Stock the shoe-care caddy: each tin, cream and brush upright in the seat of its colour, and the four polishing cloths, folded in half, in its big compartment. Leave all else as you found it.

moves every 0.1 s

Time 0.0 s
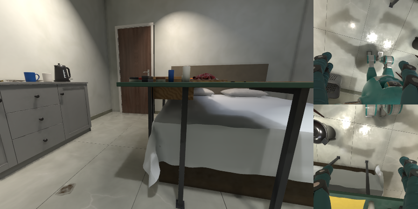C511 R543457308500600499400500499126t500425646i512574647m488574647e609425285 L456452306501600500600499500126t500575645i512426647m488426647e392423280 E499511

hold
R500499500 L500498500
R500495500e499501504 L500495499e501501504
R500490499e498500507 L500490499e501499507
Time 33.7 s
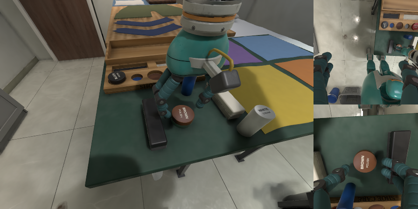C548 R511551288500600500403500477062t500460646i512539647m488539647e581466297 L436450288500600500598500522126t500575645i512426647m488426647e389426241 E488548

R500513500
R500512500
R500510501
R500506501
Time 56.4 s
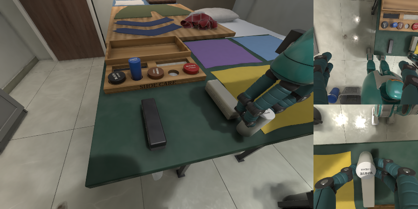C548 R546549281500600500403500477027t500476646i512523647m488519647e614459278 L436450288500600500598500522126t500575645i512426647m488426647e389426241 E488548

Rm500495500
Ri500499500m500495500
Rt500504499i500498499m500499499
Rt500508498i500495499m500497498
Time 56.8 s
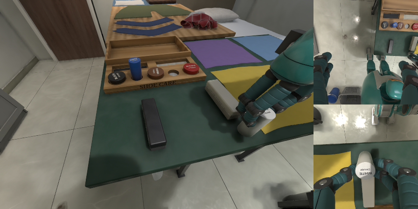C548 R546549281500600500403500477026t500476646i512522647m488516647e614459278 L436450288500600500598500522126t500575645i512426647m488426647e389426241 E488548

hold
Rm500496499
Ri500495499
hold
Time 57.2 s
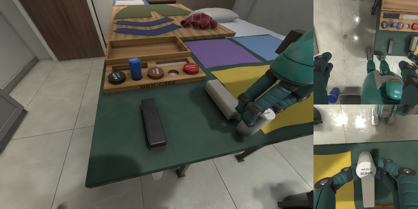C548 R546549281500600500403500477025t500478645i512522647m488517646e614459278 L436450288500600500598500522126t500575645i512426647m488426647e389426241 E488548

Ri500494498m500495498
hold
R500499500
R500495500t500507498
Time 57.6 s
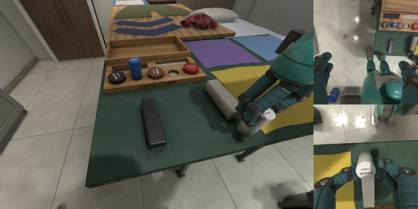C548 R546549281500600500403500477024t500477645i512522646m488516646e614459278 L436450288500600500598500522126t500575645i512426647m488426647e389426241 E488548

R500489500
R500481500
R499476501
R495475506t500508497i500493498m500494498
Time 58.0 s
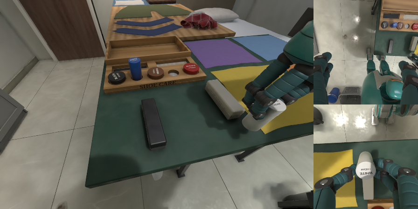C548 R546542281500600500403500477024t500477645i512522646m488516646e615455276 L436450288500600500598500522126t500575645i512426647m488426647e389426241 E488548

R491479513
R484488524
R478496533
R475500536e474503522
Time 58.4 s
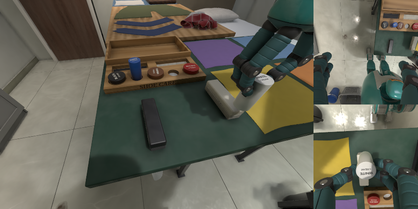C548 R543534295500600500402500479024t500478645i512522646m488516646e613452284 L440448294500600500598500520126t500575645i512426647m488426647e393424248 E488548

R474499536e473502521
R474499535e473504519
R475499535e473505517
R476500535e472505515
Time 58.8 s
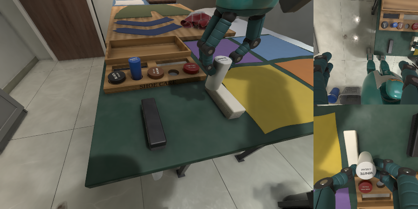C548 R528535306500600500403500477024t500478645i512522646m488516646e598455289 L436449288500600500598500522126t500575645i512426647m488426647e389426241 E488548

R475500536
R475499536
R475500535
R477500533
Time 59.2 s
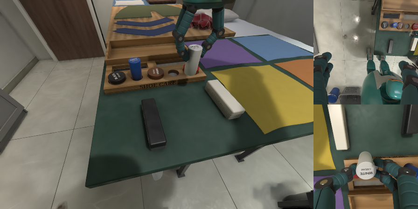C548 R519536319500600500403500477024t500478645i512522646m488516646e585458295 L436450288500600500598500522126t500575645i512426647m488426647e389426241 E488548

R480500529
R485503522
R490506515500500500500
R494509508
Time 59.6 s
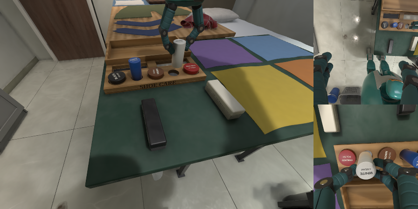C548 R510537331500600500403500477024t500478645i512522646m488516646e575461298 L436450288500600500598500522126t500575645i512426647m488426647e390426241 E488548

R497510504
R499511502
R500510501
R500506500
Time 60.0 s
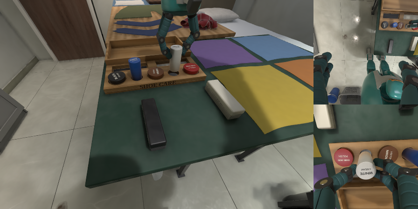C548 R509542332500600500403500477024t500478645i512522646m488516646e573464298 L436450288500600500598500522126t500575645i512426647m488426647e389426241 E488548

hold
hold
R499502500e499498501
R499505499e498499501
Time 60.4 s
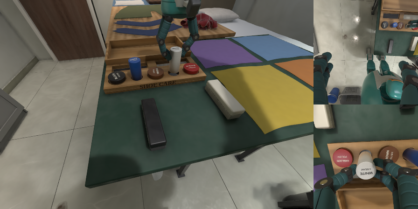C548 R509543332500600500403500477024t500478645i512522646m488516646e573464298 L436450288500600500598500522126t500575645i512426647m488426647e389426241 E488548

R499506499
R499504500
R500506500
R500506500
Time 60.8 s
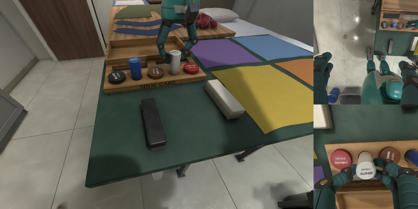C548 R514544337500600500402500479024t500478645i512522646m488516646e576463302 L440448294500600500598500520126t500575645i512426647m488426647e393424248 E488548

R500505500
R500505500
hold
hold
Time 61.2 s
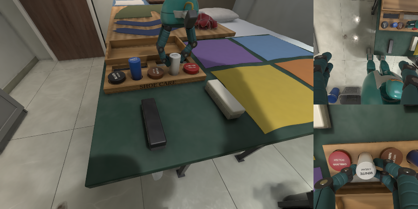C548 R509547332500600500403500477024t500478645i512522646m488516646e572466299 L436450288500600500598500522126t500575645i512426647m488426647e389426241 E488548

hold
Rt500506499i500494499m500496499
Rt500502500i500498500m500499500
Rt500499500i500501500m500501500
Rt500498500i500502500m500502500
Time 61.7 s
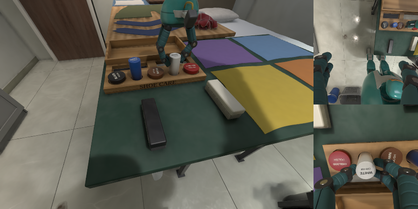C548 R509547332500600500403500477027t500476646i512523647m488517647e572466299 L436450288500600500598500522126t500575645i512426647m488426647e389426241 E488548

Rt500497500i500503500m500503500
Rt500496500i500504500m500504500
Rt500490500i500510500m500514500
Rt500492500i500508500
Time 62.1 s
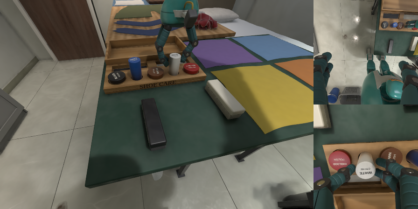C548 R509547332500600500403500477041t500469646i512529647m488525647e572466299 L436450288500600500598500522126t500575645i512426647m488426647e389426241 E488548

Rm500511500
hold
hold
hold
R500495500t500496500i500504500m500504500
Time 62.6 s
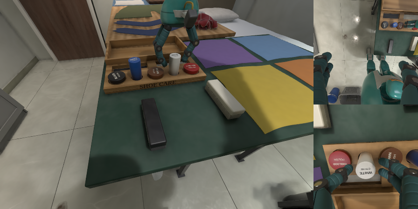C548 R509547332500600500403500477049t500466646i512533647m488533647e572466299 L436450288500600500598500522126t500575645i512426647m488426647e389426241 E488548

R500489500t500488500i500512500m500512500
R500480500t500480500i500520500m500520500
R500475499t500476500i500525500m500525500
R499474497500498500500t500472499i500527499m500523500
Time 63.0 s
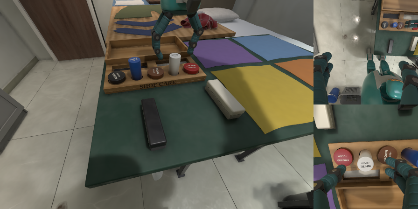C548 R509541332500600500403500477077t500452646i512547647m488547647e573462298 L436450288500600500598500522126t500575645i512426647m488426647e389426241 E488548

R498479494500494500500t500479500i500522499m500522499
R496488489500489500500t500488500i500515499
R495496486500486500500t500495500m500509499
R495501484500485500500t500495499m500504500e501496500
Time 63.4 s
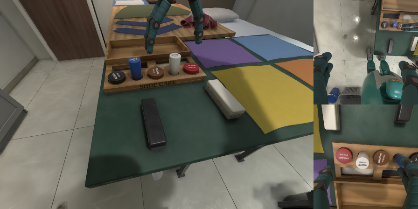C548 R507533328500600500407500464126t500427646i512574646m488572646e575459298 L436450288500600500598499522126t500575645i512426647m488426647e389426241 E488548

R495501483500484500500t500497499
R495501483500484500500t500499500
R494501484500485500500
R494501484499485500500
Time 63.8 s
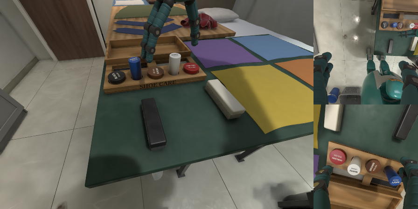C548 R505534321500600500418500443126t500425645i512574646m488574646e575458298 L436450288500600500598500522126t500575645i512426647m488426647e389426241 E488548

R494501483500484500500
R494501483500484500500
R495501483500484500500
R495501483500484499500
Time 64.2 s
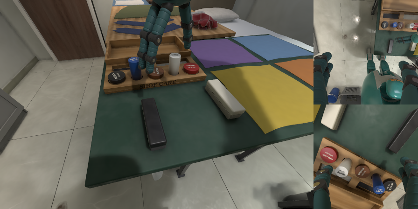C548 R503534313500600500433500425126t500425646i512574646m488574647e574458298 L436450288500600500598500522126t500575645i512426647m488426647e389426241 E488548

R495501484500485499500
R494501484500485500500
R494501484500484500500
R494501484500484500500e495497500
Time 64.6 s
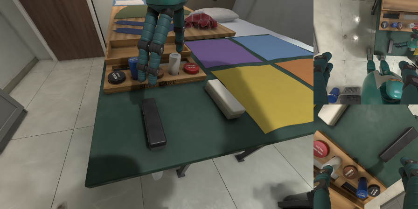C548 R501535306500600500452500412126t500425646i512574646m488574647e573459298 L436450288500600500598500522126t500575645i512426647m488426647e389426241 E488548

R495501484499485500500
R494500483499485500500
R494502483500485500500
R494501484500484500500
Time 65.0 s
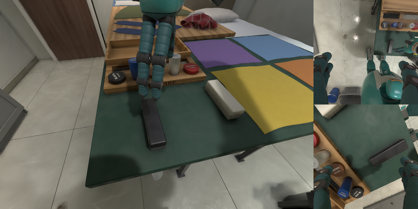C548 R502534304500600500472500404126t500425646i512574646m488574647e575457302 L440449294500600500598500520126t500575645i512426647m488426647e393424248 E488548

R495500484500484500500
R494500484500484500500
R494501484500485500500
R494501483500485500500
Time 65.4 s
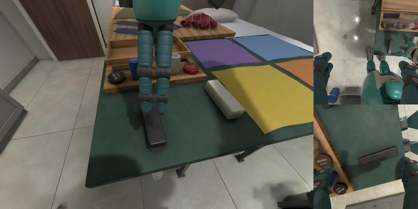C548 R496535293500600500495500400126t500425646i512574646m488574647e568459299 L436450288500600500598500522126t500575645i512426647m488426647e389426241 E488548

R495501484500485500500
R495502485500486500500
R496504488500488500500
R497507491500492500500
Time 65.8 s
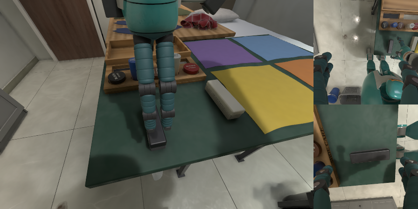C548 R494536286500600500518500402126t500425646i512574646m488574647e565459299 L436450288500600500598500522126t500575645i512426647m488426647e389426241 E488548

R499511495500495500500
R499516498
R500519499e496508501
R500517500
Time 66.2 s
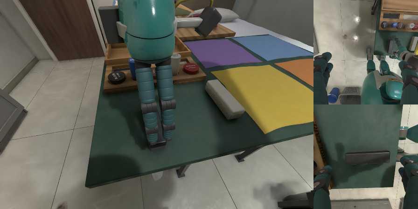C548 R493543284500600500522500403126t500425646i512574646m488574647e564463300 L436450288500600500598500522126t500575645i512426647m488426647e389426241 E488548

R500512501500500500500
R500506500
hold
hold
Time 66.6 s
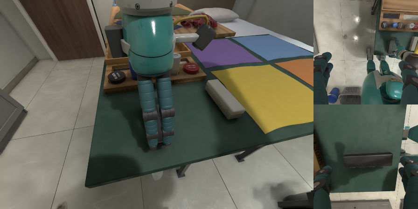C548 R493546284500600500522500403126t500425646i512574646m488574647e563464300 L436450288500600500598500522126t500575645i512426647m488426647e389426241 E488548

hold
R499504499
R499508497
R499511496
R499511497
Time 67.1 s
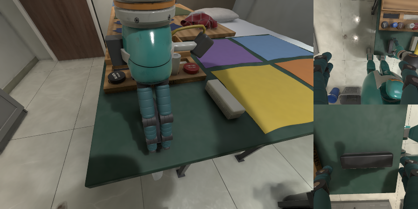C548 R493548284500600500522500403126t500425646i512574646m488574647e562466300 L436450288500600500598500522126t500575645i512426647m488426647e389426241 E488548

R499510498
R499509500
R500509500
R500509500
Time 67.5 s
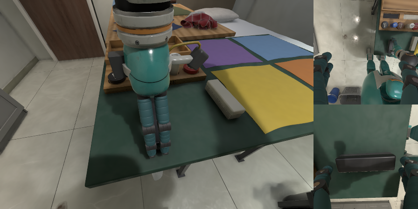C548 R493553283500600500522500403126t500425646i512574646m488574647e562469299 L436450288500600500598500522126t500575645i512426647m488426647e389426241 E488548

R500509500
R500507500
R500504500
hold
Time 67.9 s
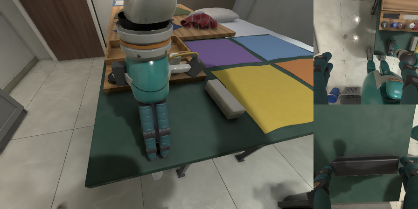C548 R493556283500600500522500403126t500425646i512574646m488574647e561471299 L436450288500600500598500522126t500575645i512426647m488426647e389426241 E488548

hold
R500500500
Rt500504500i500495500m500495500
Rt500505500
Ri500495500m500495500
Rt500504500i500495500m500496500
Ri500495500m500495500
Rt500499500i500500499m500498500
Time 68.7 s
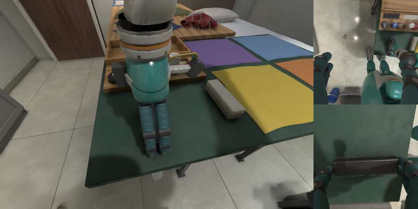C548 R493556283500600500522500403120t500430646i512567647m488568647e561471299 L436450288500600500598500522126t500575645i512426647m488426647e389426241 E488548

Rt500504502i500497501m500497501
Rt500511503i500493502m500494502
Rt500516504i500489503m500490503
hold
Rt500514502i500488502m500488502
hold
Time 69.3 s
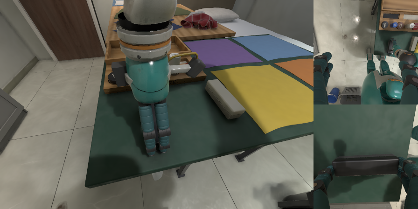C548 R493556283500600500522500403117t500432646i512566647m488566647e561471299 L436450288500600500598500522126t500575645i512426647m488426647e389426241 E488548

hold
R500494500t500514503
R500488500
R500482500
R500479500
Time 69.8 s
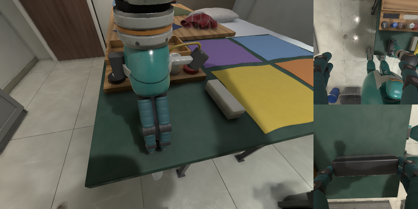C548 R493551283500600500522500403117t500432646i512566647m488566647e562468299 L436450288500600500598500522126t500575645i512426647m488426647e389426241 E488548

R499479502500502500500
R499480504500503500500
R498481507499507500500
R497481511500510500500
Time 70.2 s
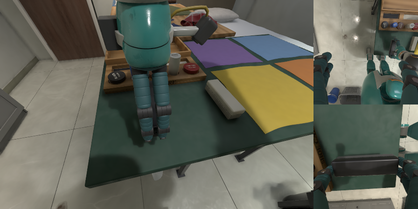C548 R493544284500600500519500402117t500432646i512566647m488566647e563463300 L436450288500600500598499522126t500575645i512426647m488426647e389426241 E488548

R496480514500513500500
R495479516500515500500
R494480518500516500500
R494482519500517500500
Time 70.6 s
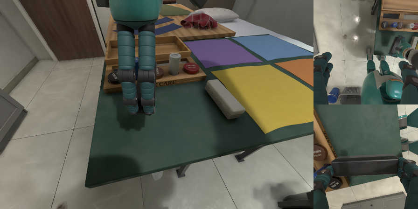C548 R490534291500600500496500400117t500432646i512566647m488566647e563459300 L436450288500600500598500522126t500575645i512426647m488426647e389426241 E488548

R494488520500517500500e495491499
R493494521500516500500
R492498521500516500500
R492501521500516500500
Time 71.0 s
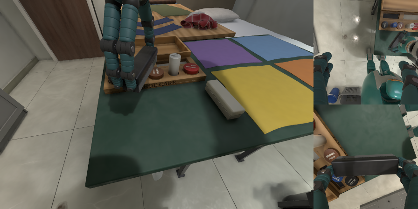C548 R488531299500600500474500403117t500432646i512566647m488566647e560457299 L436450288500600500598500522126t500575645i512426647m488426647e389426241 E488548

R492500522500516500500
R492500522500516500500
R492500521501516500500
R492500521501516500500
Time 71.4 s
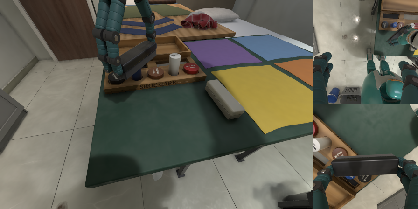C548 R484531308501600500452500412117t500432646i512566647m488566647e556458299 L436450288500600500598500522126t500575645i512426647m488426647e389426241 E488548

R491500521500516501500
R492500522500516501500
R492500522500516500500
R492499522500516500500
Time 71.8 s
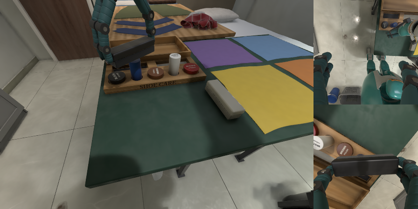C548 R480531319500600499430500429117t500432646i512566647m488566647e551460299 L436450288500600500598500522126t500575645i512426647m488426647e389426241 E488548

R492500521501516500500e485499499
R492500522501516500500
R492500522500516500500
R492499521500516500500
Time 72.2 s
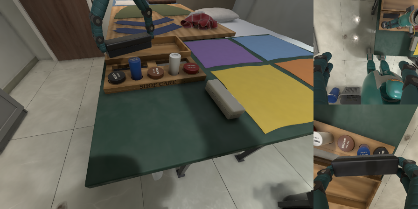C548 R476531328500600500415500447117t500432646i512566647m488566647e544461298 L436450288500600500598500522126t500575645i512426647m488426647e389426241 E488548

R492500521500516500500
R492500521501516500500
R493501519501515500500
R494502516500512500500
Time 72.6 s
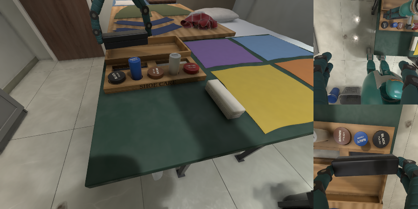C548 R473531337500600500405500469117t500432646i512566647m488566647e535463296 L436450288500600500598500522126t500575645i512426647m488426647e389426241 E488548

R496506511500508500500
R498510507501505500500
R499515504501503500500
R499518502
